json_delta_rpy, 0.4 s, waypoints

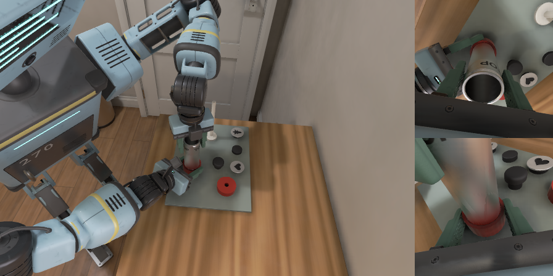R 412 255 30, -3 90 -43, 100 3 0, 58. L 412 258 128, 1 0 -100, 51 86 1, 56. Base. Camera 727 -85 733, -38 51 -77, 77 64 4

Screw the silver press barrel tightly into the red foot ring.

{"right": {"position": {"x": -0.2, "y": 0.1, "z": -0.2}, "rotation": {"roll": -0.1, "pitch": 0.1, "yaw": 0.0}, "grip": 0.41}, "left": {"position": {"x": -0.2, "y": 0.1, "z": -0.2}, "rotation": {"roll": -0.3, "pitch": -0.1, "yaw": 29.3}, "grip": 0.38}, "base": {"forward": -0.1, "left": 0.1, "turn_left": 0.0}}
